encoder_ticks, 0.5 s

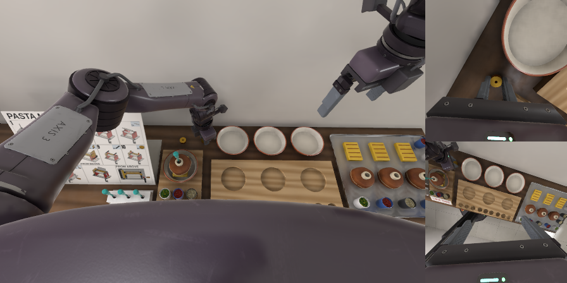R joints 156 58 -136 126 -84 32 126, 377 -279 437, 0 0 -100, 34 -94 0, 110. L joints 71 0 -120 51 -55 3 86, 509 32 20, 0 0 -100, -87 -49 0, 24. Torso joints 927. Base. Head 0 63. Camera 120 -2 768, 45 0 -89, 0 -100 0
3821,2708,495,3484,1098,2411,3486,110,2854,2050,678,2623,1427,2081,3023,24,927,0,0,2048,2047,2764

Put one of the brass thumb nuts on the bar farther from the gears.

3821,2708,496,3485,1098,2411,3488,110,2959,2166,706,2857,1379,2046,3099,0,928,0,0,2048,2048,2764
